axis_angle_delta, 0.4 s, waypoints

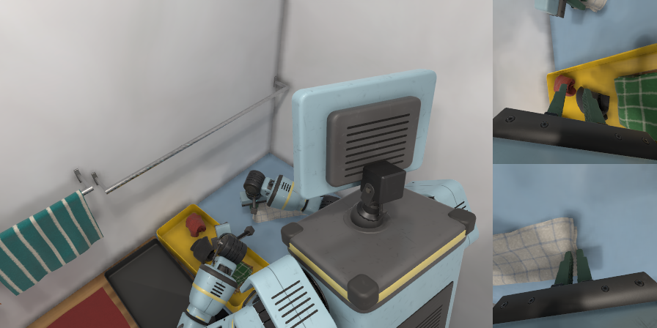R 557 -21 23, 12 -10 -99, 32 94 -6, 9. L 451 193 127, 71 -16 -68, -67 14 -73, 30. Base. Camera -122 456 1099, 60 -39 -70, -52 -85 2

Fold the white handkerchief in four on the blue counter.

right position: 0.2 0.6 0.5; rotation: 0.80 -0.59 -0.03 0.1; gripper: 2.0
left position: 0.0 0.0 0.1
base: 0.0 0.0 0.0
